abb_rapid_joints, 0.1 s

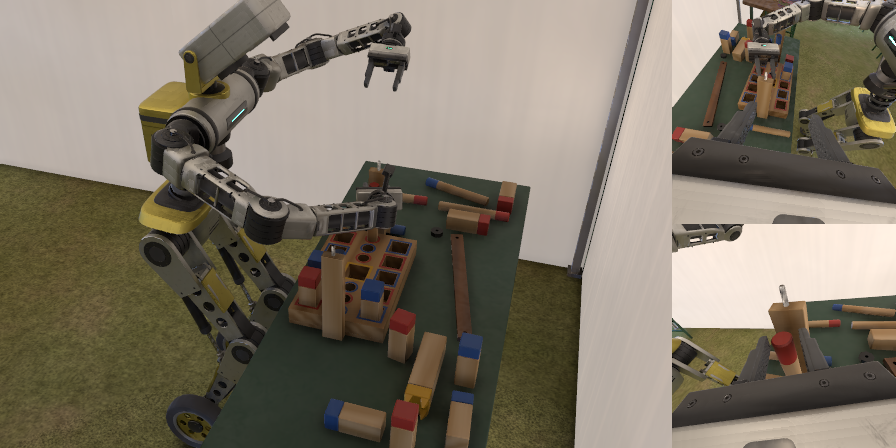R joints 78 24 -94 70 -18 61 -95, 460 55 221, -33 91 -26, 94 34 -1, 40. L joints 66 75 -42 87 -38 96 -65, 400 314 391, 0 -87 -50, -100 0 0, 71. Torso joints 366. Base. Camera 830 -1422 1162, -25 78 -57, 95 31 0
T_ROB_R: MoveAbsJ [77.6,24.3,-93.9,70.3,-18.1,60.7,-95.3], vmax, fine, tool0;
T_ROB_R: g_MoveTo 39.5;
T_ROB_L: MoveAbsJ [66.3,75.4,-41.8,86.7,-38.1,96.3,-65.0], vmax, fine, tool0;
T_ROB_L: g_MoveTo 70.7;
Set_torso [366.3];
Set_base [0.0,0.0,0.0];

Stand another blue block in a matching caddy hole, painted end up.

T_ROB_R: MoveAbsJ [81.7,26.8,-95.8,69.3,-19.1,62.1,-88.8], vmax, fine, tool0;
Set_base [-0.1,0.0,0.0];
